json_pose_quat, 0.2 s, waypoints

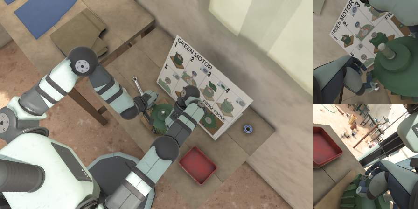R 486 -75 122, -5 -1 -100, -100 -6 5, 11, tips 14 23 90, 14 56 91, 5 36 62, -8 34 55. L 489 74 124, 3 2 -100, -96 -29 -3, 10, tips 15 -23 90, 15 -56 92, 5 -36 62, -8 -34 55. Base. Camera 318 -271 1136, 17 30 -94, 75 -66 -8
{"right": {"position": [0.486, -0.075, 0.122], "rotation": [0.023, 0.727, -0.686, -0.014], "gripper": 0.011, "thumb": [0.014, 0.023, 0.090], "index": [0.014, 0.056, 0.091], "middle": [0.005, 0.036, 0.062], "ring": [-0.008, 0.034, 0.055]}, "left": {"position": [0.489, 0.074, 0.124], "rotation": [0.017, -0.803, 0.595, -0.006], "gripper": 0.010, "thumb": [0.015, -0.023, 0.090], "index": [0.015, -0.056, 0.092], "middle": [0.005, -0.036, 0.062], "ring": [-0.008, -0.034, 0.055]}, "base": [0.000, 0.000, 0.000]}

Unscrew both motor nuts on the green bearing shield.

{"right": {"position": [0.488, -0.075, 0.122], "rotation": [0.012, 0.393, -0.919, -0.021], "index": [0.014, 0.057, 0.092], "middle": [0.005, 0.037, 0.061], "ring": [-0.008, 0.034, 0.056]}, "left": {"position": [0.489, 0.073, 0.124], "rotation": [0.009, -0.652, 0.758, -0.012], "gripper": 0.011}, "base": [0.000, 0.000, -0.001]}
